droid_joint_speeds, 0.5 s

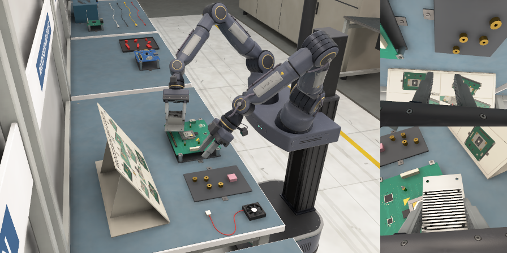R joints -10 44 1 90 33 32 92, 569 14 116, 25 64 -73, 94 -35 1, 60. L joints 29 23 21 114 -82 13 -126, 542 290 116, 64 -4 -77, 6 100 0, 34. Torso joints 524. Base. Camera 957 1341 908, -28 -81 -52, -95 32 0

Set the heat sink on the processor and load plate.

[0.12, 0.08, 0.18, 0.00, -0.17, 0.25, -0.30, 0.55, 0.00, 0.00, 0.01, 0.00, 0.01, 0.00, -0.01, 0.69, -0.001, 0.000, 0.000, 0.000]
